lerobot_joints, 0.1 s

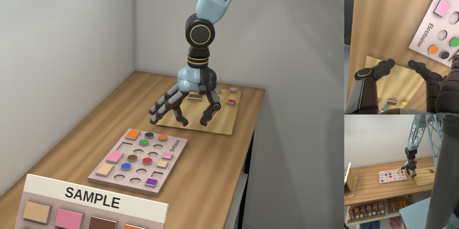R joints 12 36 7 121 -11 23 -5, 605 -57 65, 0 0 -100, 99 16 0, 34, tips 0 -30 176, 30 124 157, 0 28 178, -30 125 157. Torso joints 533. Camera 584 1146 694, 7 -89 -46, -100 -9 3
{"j1.pos": 12.0, "j2.pos": 36.4, "j3.pos": 7.2, "j4.pos": 121.2, "j5.pos": -10.9, "j6.pos": 22.7, "j7.pos": -5.4, "grip.pos": 22, "thumb_x.pos": 0.0, "thumb_y.pos": -29.7, "thumb_z.pos": 175.6, "index_x.pos": 30.3, "index_y.pos": 124.1, "index_z.pos": 157.1, "middle_x.pos": 0.0, "middle_y.pos": 27.7, "middle_z.pos": 178.3, "ring_x.pos": -30.3, "ring_y.pos": 124.9, "ring_z.pos": 156.7, "t1.pos": 533.0}

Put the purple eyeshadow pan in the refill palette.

{"j1.pos": 20.6, "j2.pos": 36.3, "j3.pos": 8.7, "j4.pos": 121.9, "j5.pos": -13.7, "j6.pos": 22.9, "j7.pos": -15.0, "grip.pos": 23, "thumb_x.pos": 0.0, "thumb_y.pos": -29.0, "thumb_z.pos": 175.5, "index_x.pos": 30.3, "index_y.pos": 124.2, "index_z.pos": 157.0, "middle_x.pos": 0.0, "middle_y.pos": 28.1, "middle_z.pos": 177.6, "ring_x.pos": -30.3, "ring_y.pos": 124.3, "ring_z.pos": 156.4, "t1.pos": 533.0}
